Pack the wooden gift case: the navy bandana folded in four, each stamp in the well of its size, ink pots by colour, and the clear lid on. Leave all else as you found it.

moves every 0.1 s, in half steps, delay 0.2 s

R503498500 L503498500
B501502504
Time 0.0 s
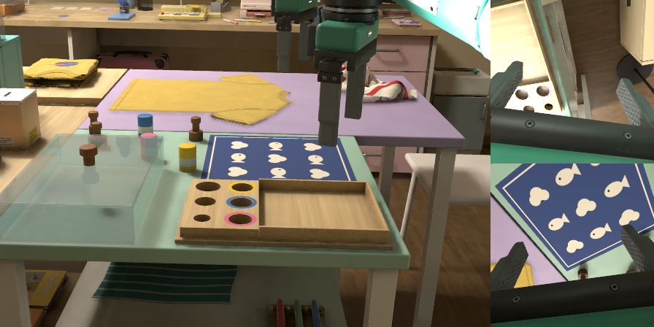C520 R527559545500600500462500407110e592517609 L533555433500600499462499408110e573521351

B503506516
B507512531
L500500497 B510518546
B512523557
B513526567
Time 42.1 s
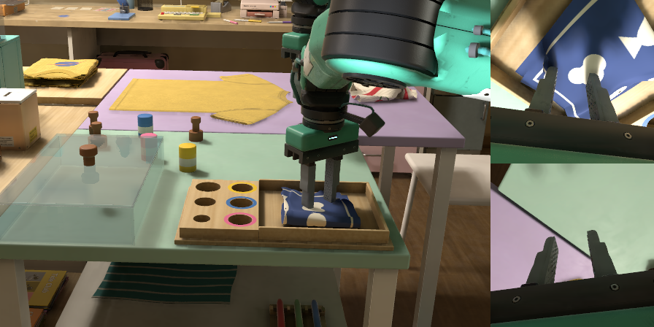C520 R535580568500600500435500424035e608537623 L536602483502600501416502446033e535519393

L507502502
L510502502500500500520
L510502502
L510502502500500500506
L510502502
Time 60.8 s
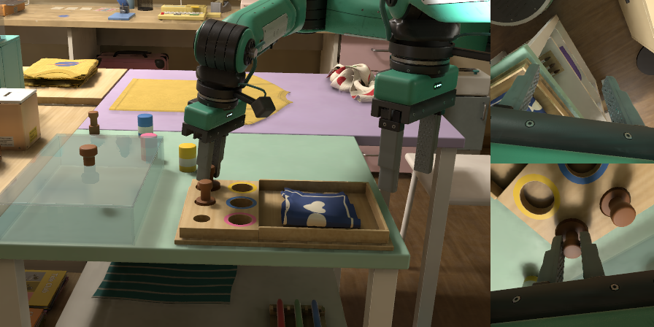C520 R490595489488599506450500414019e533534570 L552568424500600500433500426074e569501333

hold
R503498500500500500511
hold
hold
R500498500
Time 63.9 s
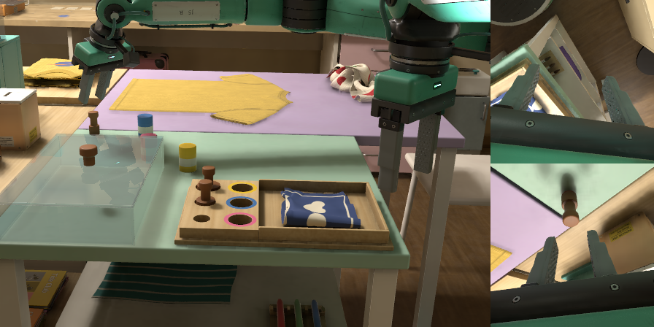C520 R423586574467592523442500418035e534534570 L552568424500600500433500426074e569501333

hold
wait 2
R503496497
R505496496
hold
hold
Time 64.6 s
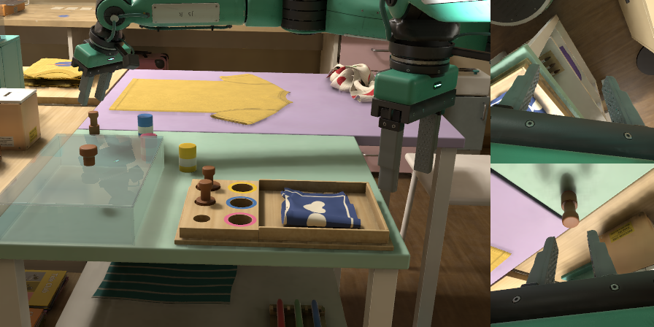C520 R423586574467591523442500418035e534534570 L552568424500600500433500426074e569501333

hold
R500518500
R500536500
R502548499
R503542500
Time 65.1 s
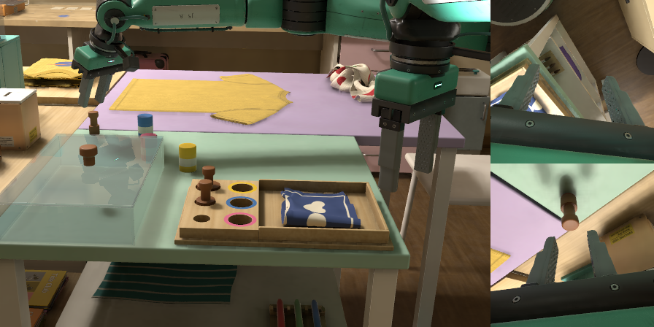C520 R422589573467591523442500418035e533535570 L552568424500600500433500426074e569501333

R503526500
R503510500
hold
hold
R503498497501500502465
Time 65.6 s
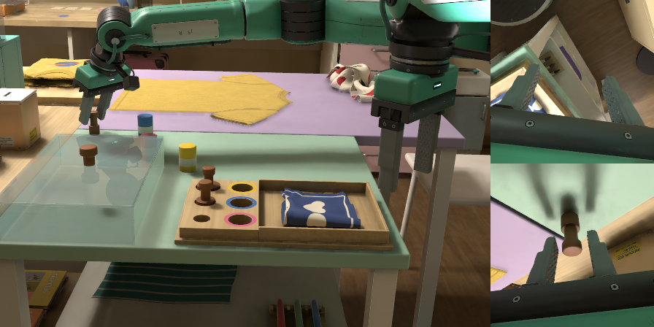C520 R422597574467591523442500418035e533539570 L552568424500600500433500426074e569501333

hold
R503496500500500500500
hold
hold
hold
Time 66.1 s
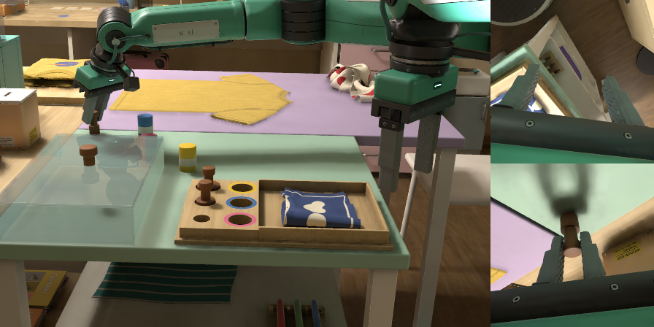C520 R422597574467591524442500418019e533540570 L552568424500600500433500426074e569501333

R504474499
R503448497
R508420491
R516410476
R532426448
R548456421
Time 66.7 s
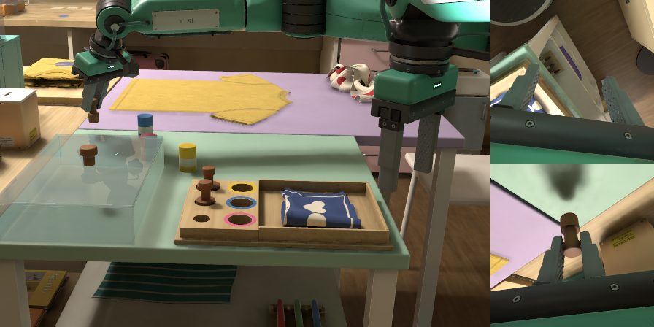C520 R423588573467591524442500418019e534535571 L552568424500600500433500426074e569501333

R556482409
R558494402
R558498402
R559500401e499486496
R559500401e496486490
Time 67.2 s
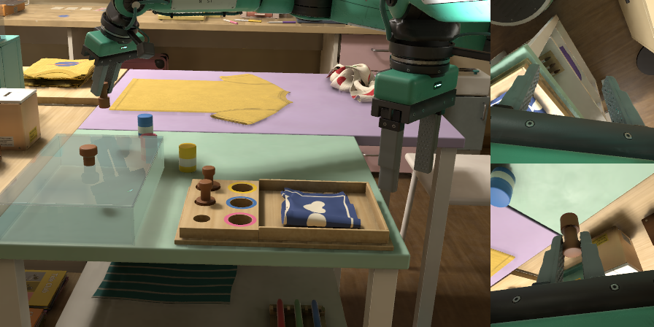C520 R434577553466591524442500418019e538529577 L552568424500600500433500426074e569501333

R559500401e491492484
R558500399e485500476
R556498400e483498472
R558500402
R559498403
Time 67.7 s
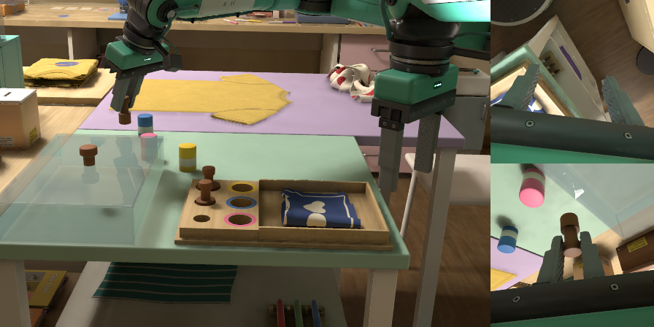C520 R449577527467591524442500418019e537526575 L552568424500600500433500426074e569501333

R558498402
R556498403
R559500403
R559498403
R559498403
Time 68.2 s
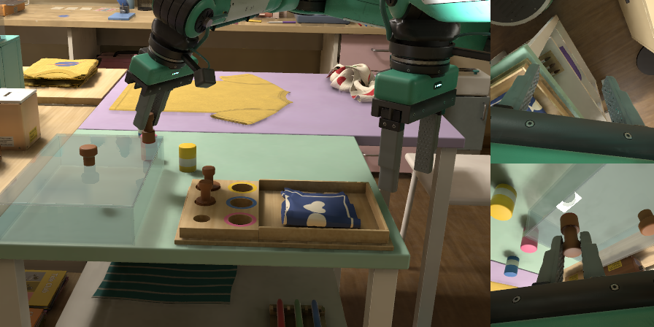C520 R464577501467591524442500418019e532524566 L552568424500600500433500426074e569501333

R558498402
R558498402
R558502405
R553518414
R546534425
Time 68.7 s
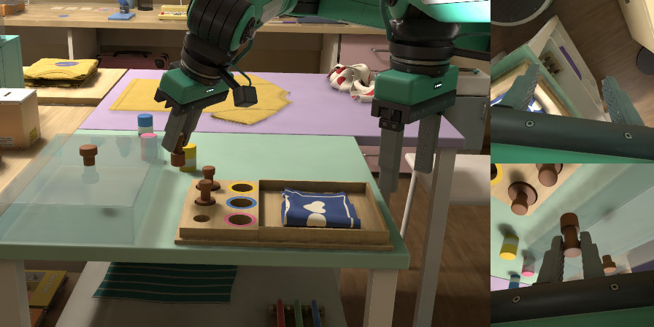C520 R479577475467591524442500418019e527523550 L552568424500600500433500426074e569501333

R529544454
R513544481
R503526500
hold
R501498502
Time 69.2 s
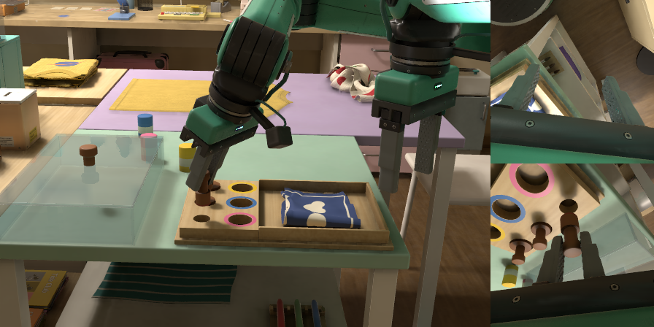C520 R488586459467591524442501418019e524528537 L552568424500600500433500426074e569501333

hold
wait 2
R503498503
R501498504
hold
hold
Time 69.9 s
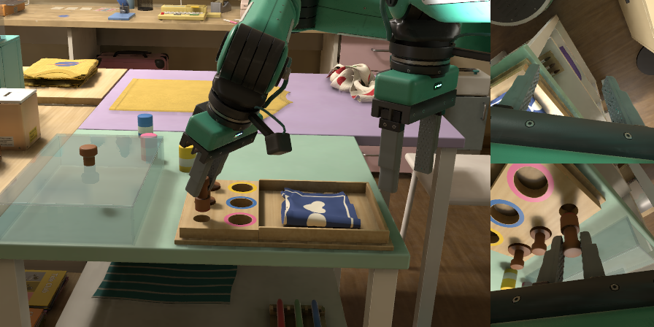C520 R488587460467591524442500418019e523528537 L552568424500600500433500426074e569501333

hold
R503512500
R503526500
R503534500
R500532500
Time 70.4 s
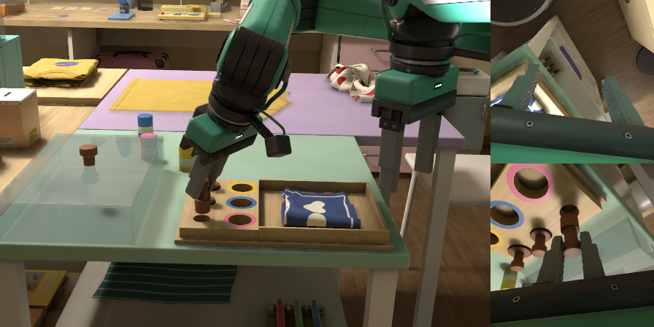C520 R488589460467591524442500418019e523529537 L552568424500600500433500426074e569501333

R501522502
R503508500
R503500500
hold
hold
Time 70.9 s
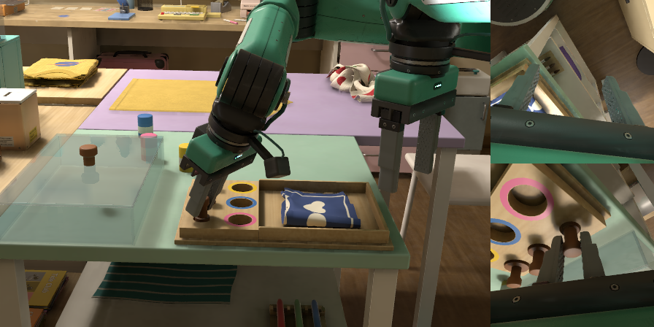C520 R488595460467591524442500418019e523532537 L552568424500600500433500426074e569501333

R501500502500500500511
hold
hold
hold
R501484502
R501462504
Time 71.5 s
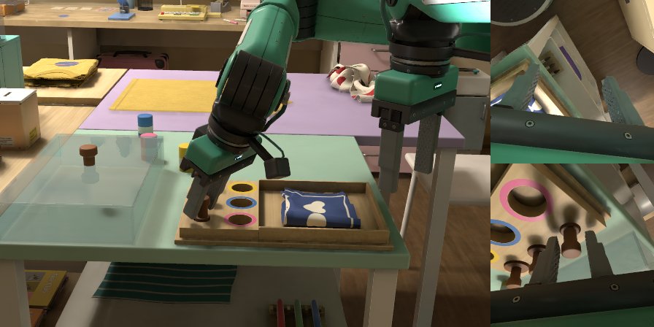C520 R488595460467591524442501418030e523533536 L552568424500600500433500426074e569501333

R494444521497504500500
R484438549495508497500
R475450578491512492516
R467476596488516489500
R463494604488516489500
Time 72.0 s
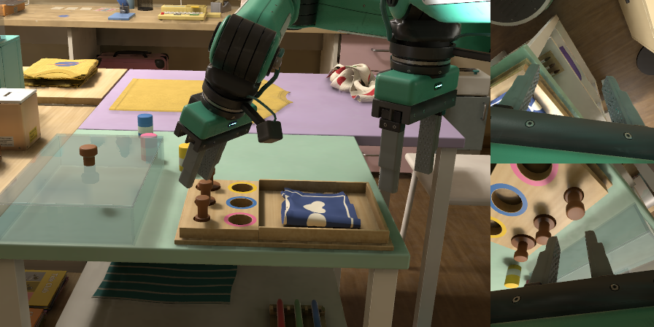C520 R485584466469593522439499421030e524528541 L552568424500600500433500426074e569501333

R464500605488516489500
R464500605488518489500
R464500605488518489500
R463500604488516489500e527506559
R463498604488516489500
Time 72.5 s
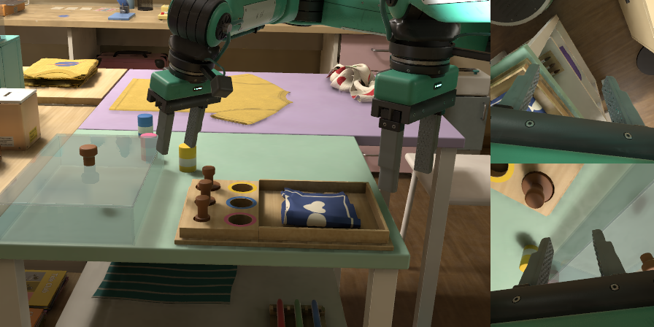C520 R476583493482597515427497431046e531530563 L552568424500600500433500426074e569501333

R463498604489516491500
R465500602489518491500
R463498601488518489500
R464498598488516489500
R470508582492512491500
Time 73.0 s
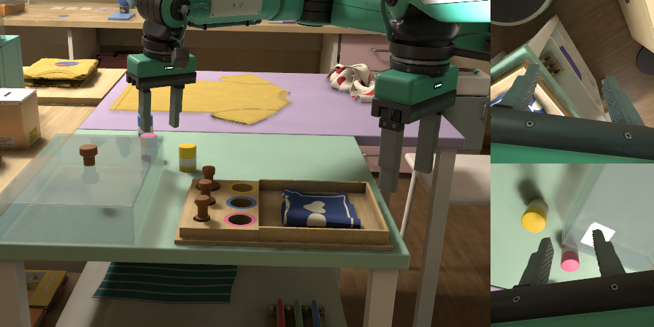C520 R465583521494600506418498443046e538532578 L552568424500600500433500426074e569501333

R482522553496508495500
R493522525499504498500
R499510508
hold
R503498497500500500500
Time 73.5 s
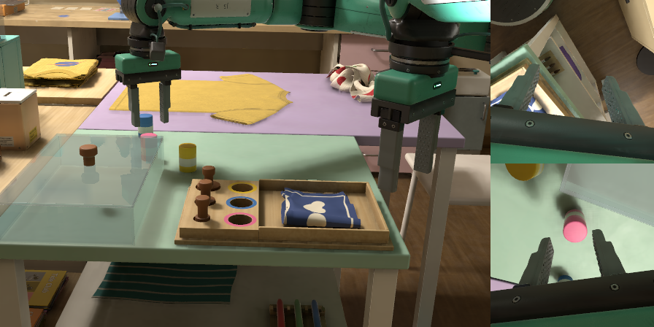C520 R459587537500600500413500450046e541535582 L552568424500600500433500426074e569501333

hold
R500508497
R496526495
R496542495
R500546497
R502534499
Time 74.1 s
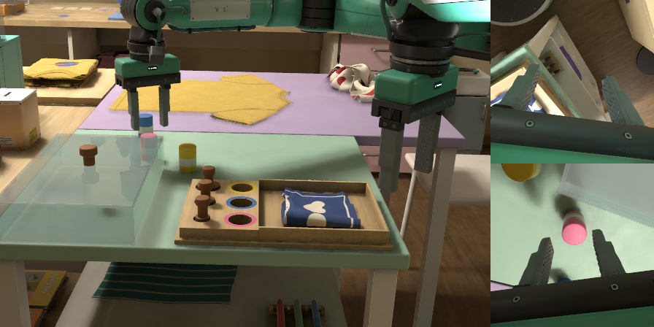C520 R459590536500600500413500450046e540536581 L552568424500600500433500426074e569501333

R503518500
R503504500498500501500
R503500500
hold
hold
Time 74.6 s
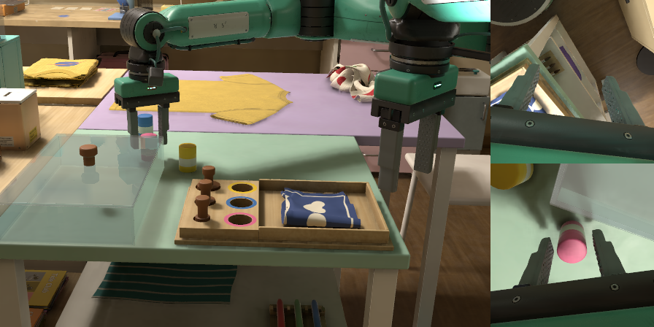C520 R459597536500600500413500450046e540540581 L552568424500600500433500426074e569501333

R502498499500500500460
R502498499500500500460
R502498499500500500460
R503496500500500500490
R503496500500500500490
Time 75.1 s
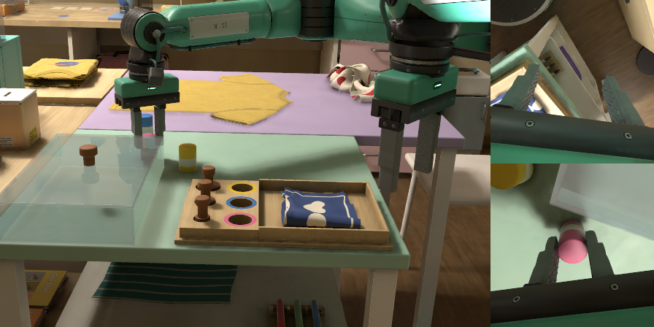C520 R459598536500600500413500450031e540540581 L552568424500600500433500426074e569501333

R503498500500500500490
R502498499
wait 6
R502496499
hold
hold
hold
R503476500
R503452497
R505422493
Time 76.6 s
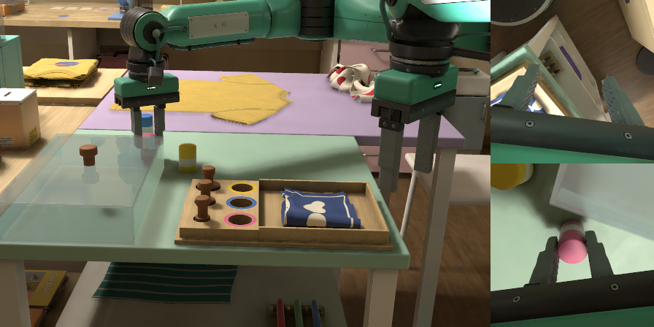C520 R459597536500600500413500450030e540540581 L552568424500600500433500426074e569501333

R511408482
R527420458e492460488
R542446432
R550472414
R555490407
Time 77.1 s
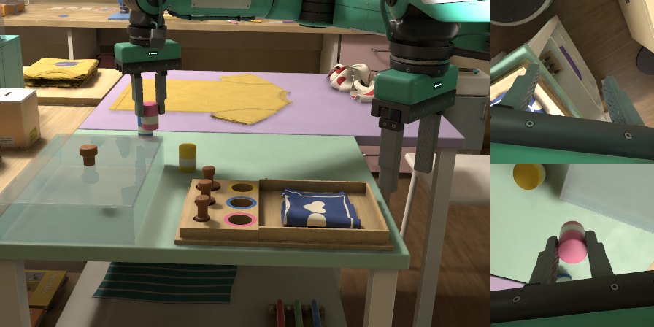C520 R461580532500600500413499450030e540532581 L552568424500600500433500426074e569501333

R558498405
R558498405
R558498405
R556498406
R556498406
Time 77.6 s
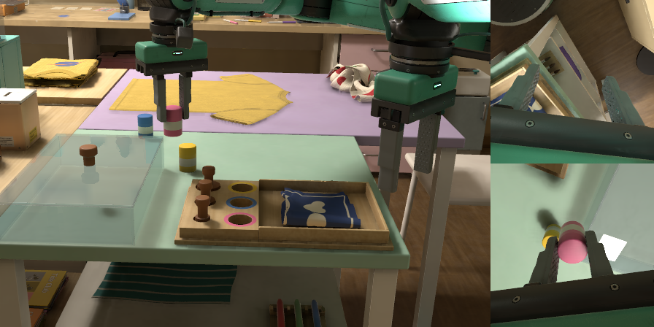C520 R475576508500600500413500450030e537530576 L552568424500600500433500426074e569501333

R556498406
R556498406e477494449
R556498406e476492442
R556498406e475496434
R555504407e476502433
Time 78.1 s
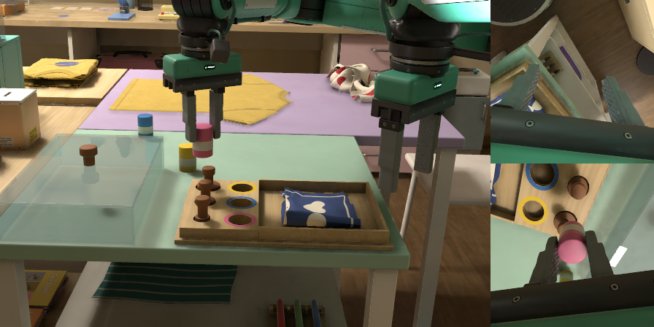C520 R489577483500600500413500450030e531529565 L552568424500600500433500426074e569501333

R548526418e480510441
R540548436
R525556462
R511546485
R503526500
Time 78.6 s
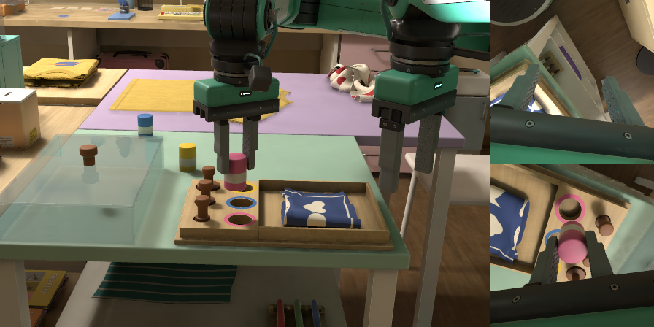C520 R502582460500600500413500450030e526530549 L552568424500600500433500426074e569501333

hold
hold
hold
R501512502
R503526503
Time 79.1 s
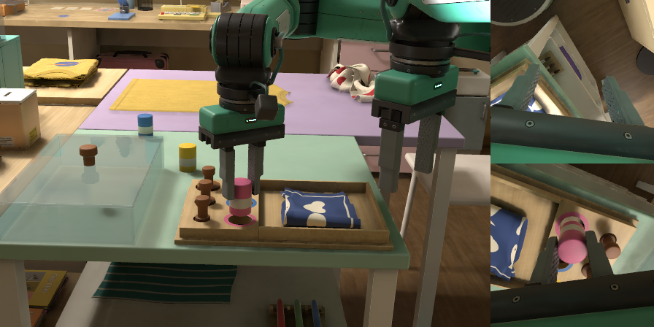C520 R503589458500600500413500450030e525534548 L552568424500600500433500426074e569501333

R503532503
R501528502
R501520502
R503510500
hold
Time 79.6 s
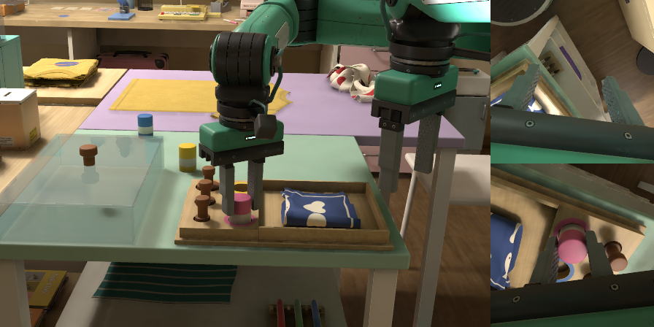C520 R503595458500600500413500450030e525537548 L552568424500600500433500426074e569501333

hold
R501498502
hold
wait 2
R501498502500500500511
hold
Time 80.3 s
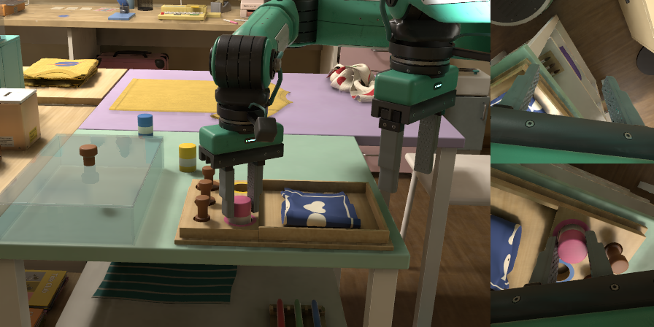C520 R503596458500600500413500450030e525537548 L552568424500600500433500426074e569501333

hold
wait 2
R501482502
R499464508500500500504
R488454535
R470458566
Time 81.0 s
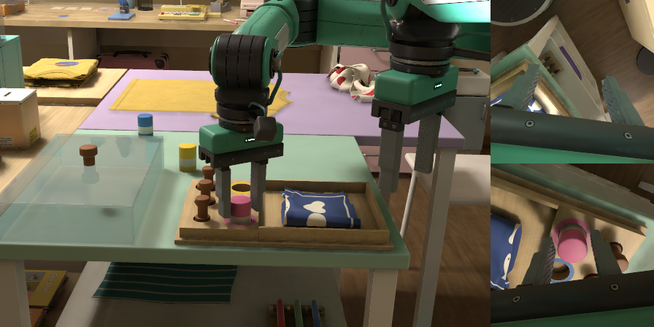C520 R503595459500600500413500450041e525537548 L552568424500600500433500426074e569501333

R460472591
R455490600
R453498602
R453498602
R456498602
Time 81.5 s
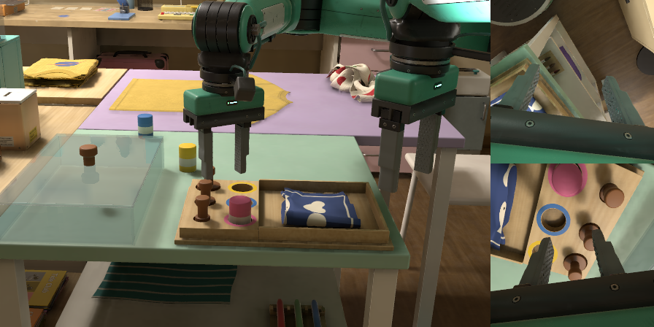C520 R495587476500600499413500450045e530534562 L552568424500600500433500426074e569501333

R455498603
R453498602
R455498600501500502500e526498541
R455498600e525496534
R453498602e521498530
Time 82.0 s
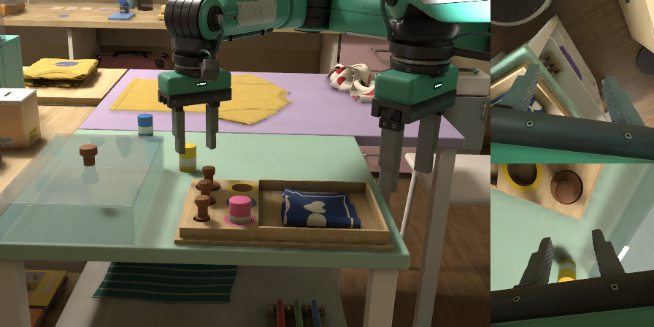C520 R483587503500600499413500450045e538535577 L552568424500600500433500426074e569501333

R455500600e520502525
R455494600
R456498599
R455496600
R455500600
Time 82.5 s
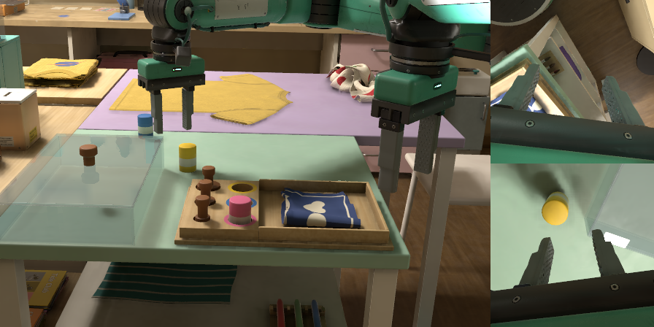C520 R470587530500600500413500450045e544534586 L552568424500600500433500426074e569502333

R455500600
R455498598
R458496595
R465496578
R474496555
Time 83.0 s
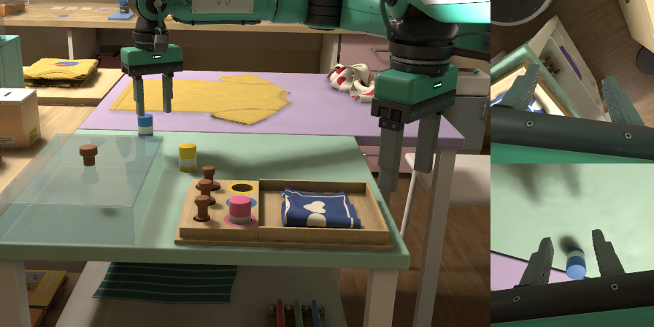C520 R458587557500600500413500450045e545535588 L552568424500600500433500426074e569502333

R485496529
hold
hold
hold
hold
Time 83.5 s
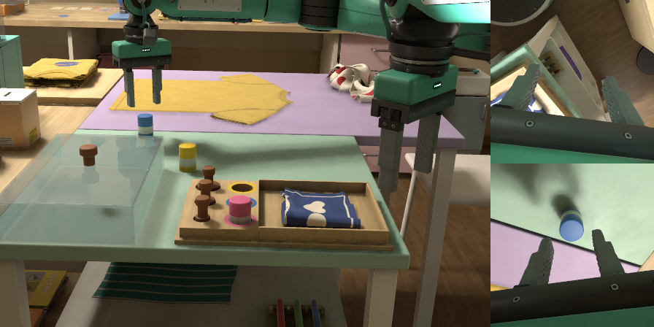C520 R451587570500600500413500450045e543535586 L552568424500600500433500426074e569502333

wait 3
R503510497
R505522496
R505532496
R503534497
R502532499
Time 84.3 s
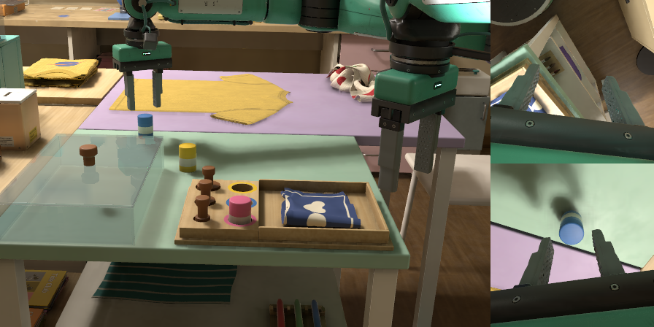C520 R452589569499600500413500450045e543536586 L552568424500600500433500426074e569502333

R502526499
R503516500
R504508499
hold
R502498499
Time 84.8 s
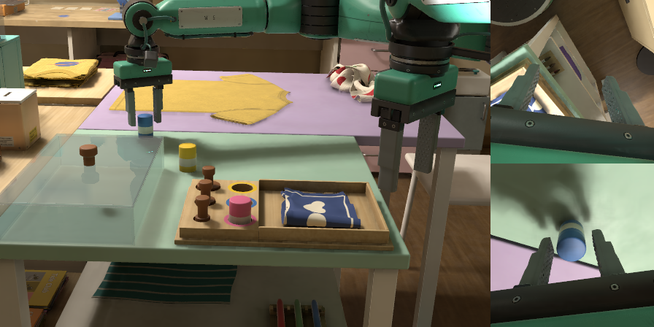C520 R452597569500600500413500450045e543540586 L552568424500600500433500426074e569502333

R502496499500500500460
R502496499500500500460
R502496499500500500469
hold
hold
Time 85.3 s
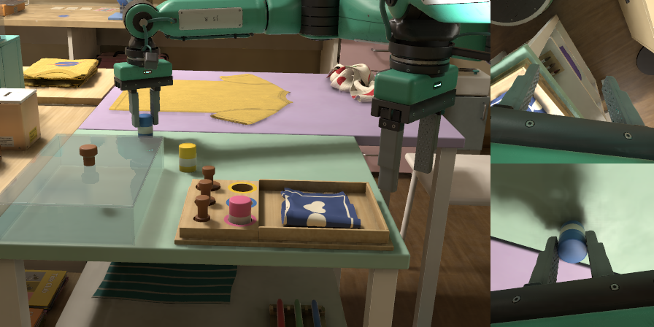C520 R452598569500600500413500450031e543540586 L552568424500600500433500426074e569502333

hold
R502476499
R505452496
R511426482
R521418466
R534436439
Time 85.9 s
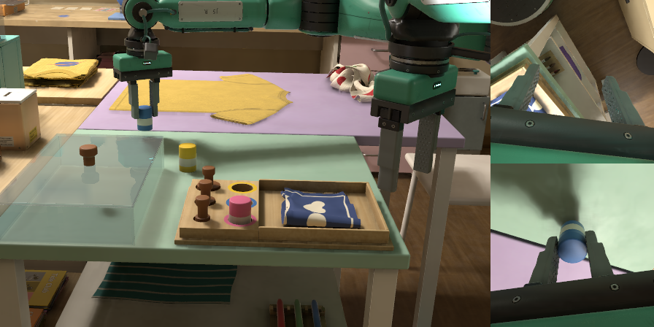C520 R452591569500600500413500450030e544538586 L552568424500600500433500426074e569502333

R547466417
R552488404
R553496403
R555498402
R553498403e489494488
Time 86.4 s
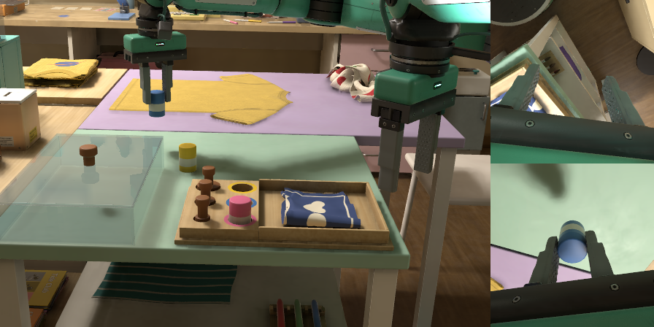C520 R462580550499600500413500450030e546533589 L552568424500600500433500426074e569502333

R555498402
R555498402
R555500402
R552498402
R553498403
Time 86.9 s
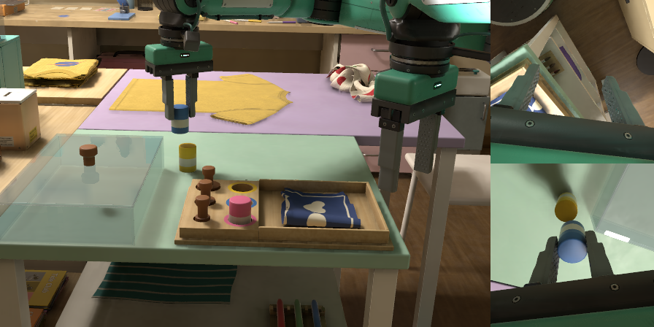C520 R476580524499600500413500450030e545532587 L552568424500600500433500426074e569502333

R553498403
R553498403e471490454
R555498402e469490450
R555496402500500500500
R555500405
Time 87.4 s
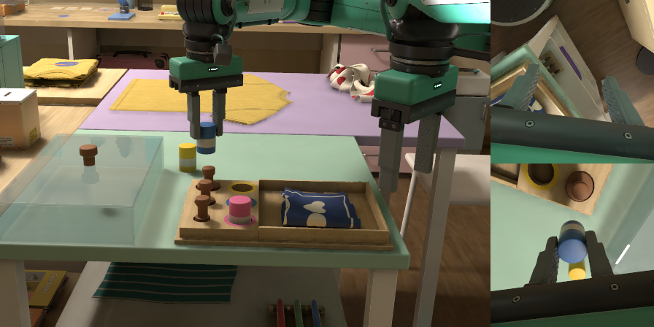C520 R490581498500600500413500450030e538532578 L552568424500600500433500426074e569502333

R552510410
R547522420
R529534448
R513538478
R505524496
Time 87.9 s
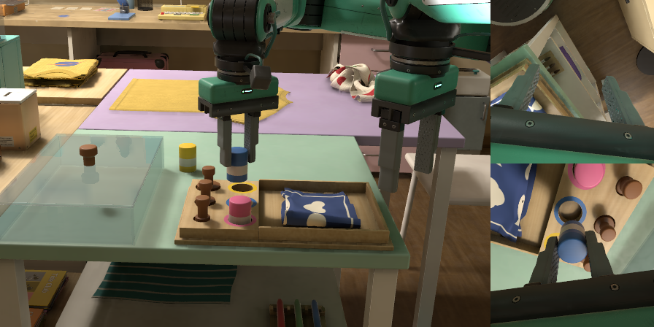C520 R503584475500600501413500450030e531532564 L552568424500600500433500426074e569502333

R503508500
R501498502
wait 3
R501498502
R501500504
hold
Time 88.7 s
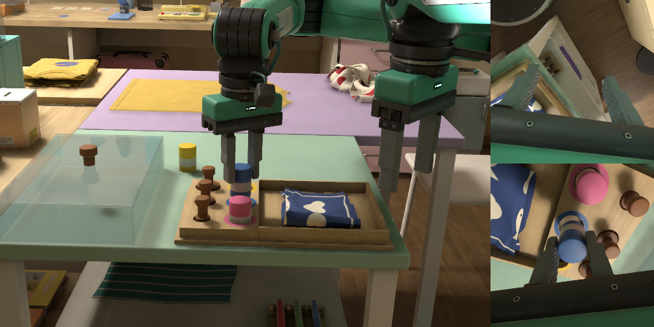C520 R503588473500600500413500450030e530535562 L552568424500600500433500426074e569502333

R501498502
hold
hold
R504512499 Le494496500
R506524498
R504532499
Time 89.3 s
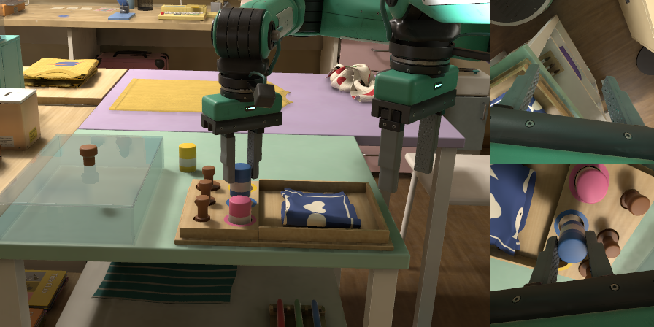C520 R503589474500600500413500451030e530535562 L552568424500600500433500426074e569502333

R503532500
R501518502
R503508500
hold
hold
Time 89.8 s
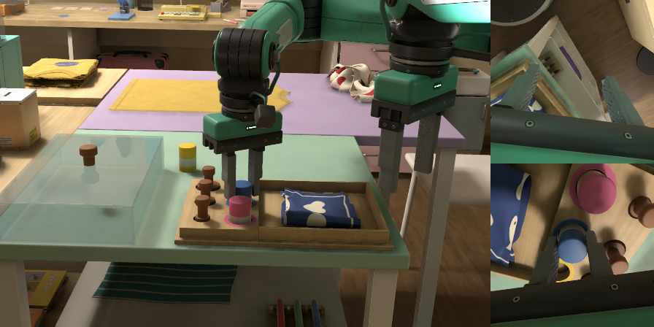C520 R504596473500600500413500450030e530537562 L552568424500600500433500426074e569501333

hold
R503502500500500500511
hold
hold
hold
R500488503
